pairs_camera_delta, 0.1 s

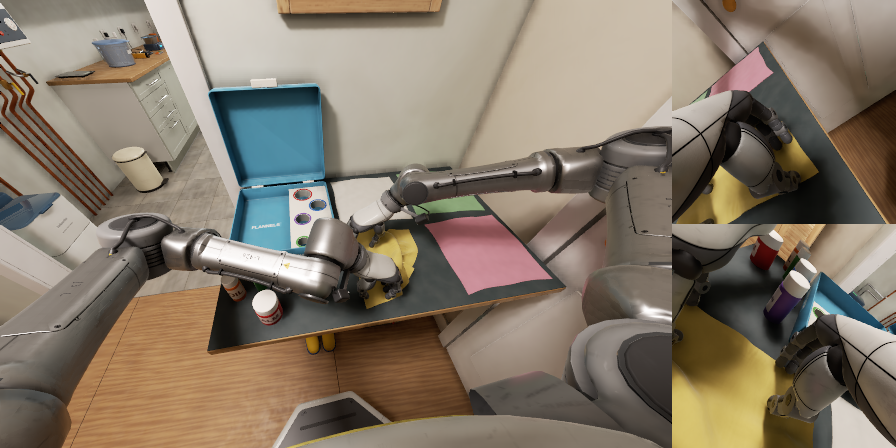R 81 64 661, -2 70 72, -99 11 -13, 38, tips 14 24 134, 25 78 136, 7 78 135, -12 78 132. L 102 173 556, 2 70 72, -99 13 -10, 38, tips 14 -24 134, 25 -78 136, 6 -78 136, -12 -78 131. Base. Head -12 46. Camera 537, 0 -69 -72

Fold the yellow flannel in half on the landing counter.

R: position x=+0 y=+0 z=+1 grip=+1 thumb thumb_x=+0 thumb_y=-1 thumb_z=-1 index index_x=+0 index_y=+0 index_z=-1 middle middle_x=+0 middle_y=+0 middle_z=+0 ring ring_x=+0 ring_y=+0 ring_z=+0 | L: position x=+0 y=+0 z=+0 rotation rx=+0.1 ry=+0.0 rz=+0.0 grip=+1 thumb thumb_x=+0 thumb_y=+0 thumb_z=+0 index index_x=+0 index_y=+0 index_z=+0 middle middle_x=+0 middle_y=+0 middle_z=+0 ring ring_x=+0 ring_y=+0 ring_z=+0
